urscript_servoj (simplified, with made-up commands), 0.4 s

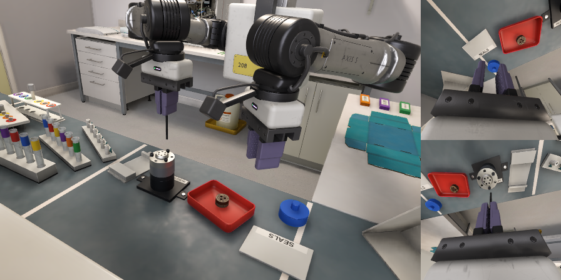R joints 98 6 -89 60 95 -96 -123, 626 5 196, 1 0 -100, -4 -100 0, 3. L joints 95 27 -84 56 89 -99 -13, 681 248 189, 0 0 -100, -68 -73 0, 24. Torso joints 222. Base. Camera 1070 363 414, -78 -43 -46, -51 86 6
right: servoj([1.7089, 0.1010, -1.5450, 1.0473, 1.6662, -1.6710, -2.1533])
right: rq_move(246)
left: servoj([1.6548, 0.4737, -1.4741, 0.9851, 1.5563, -1.7268, -0.2325])
left: rq_move(190)
set_torso([0.222])
set_base([0.000, 0.000, 0.0000])

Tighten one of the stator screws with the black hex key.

right: servoj([1.6991, 0.0870, -1.5454, 1.0253, 1.6616, -1.6648, -2.1666])
right: rq_move(255)
left: servoj([1.6552, 0.4738, -1.4739, 0.9858, 1.5562, -1.7268, -0.2313])
set_base([0.000, 0.000, 0.0001])
